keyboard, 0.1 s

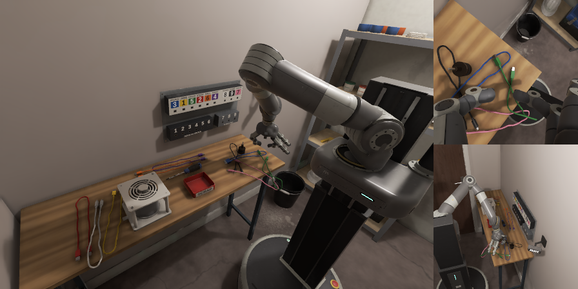R 318 629 976, 15 96 25, 95 -6 -31, 32, tips 0 -32 157, 30 124 157, 0 24 160, -30 124 157. Base. Camera 1562, 4 55 84, 100 -7 0

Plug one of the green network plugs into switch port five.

> d1 f1 w6 i3 q3 x8 thumb 0 1 0
